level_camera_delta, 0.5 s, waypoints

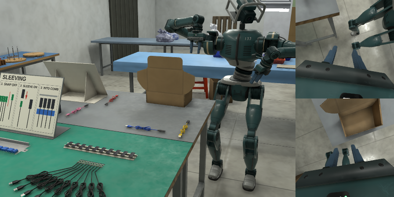R 306 308 1954, -12 97 -20, -87 0 49, 40. L 651 467 1774, -31 88 35, 77 2 64, 48. Base. Camera 1436, -1 31 95, 100 2 0

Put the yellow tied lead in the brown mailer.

R500500500 L500500500 B529536466
